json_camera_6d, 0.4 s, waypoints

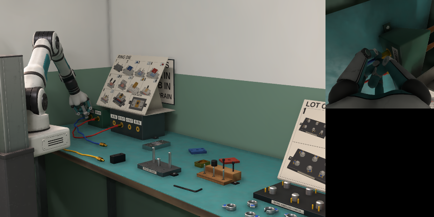R -417 42 2470, 32 85 42, 83 -4 -55, 3, tips 0 -5 141, -22 7 85, -7 2 131, -12 12 145, 14 6 110. Base. Camera 531, -1 -98 -18
{"arm": {"position": [-0.417, 0.042, 2.470], "rotation": [0.451, -0.520, 0.725, 0.835, -0.042, -0.549], "gripper": 0.003, "thumb": [0.000, -0.005, 0.141], "index": [-0.022, 0.007, 0.085], "middle": [-0.007, 0.002, 0.131], "ring": [-0.012, 0.012, 0.145], "little": [0.014, 0.006, 0.110]}, "base": [0.000, 0.000, 0.000]}

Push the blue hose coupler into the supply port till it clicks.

{"arm": {"position": [-0.412, 0.041, 2.472], "rotation": [0.451, -0.528, 0.720, 0.833, -0.042, -0.552], "gripper": 0.000, "thumb": [0.000, 0.015, 0.125], "index": [-0.020, 0.007, 0.093], "middle": [-0.004, -0.002, 0.131], "ring": [0.000, -0.003, 0.133], "little": [0.020, 0.007, 0.096]}, "base": [0.000, 0.000, 0.000]}
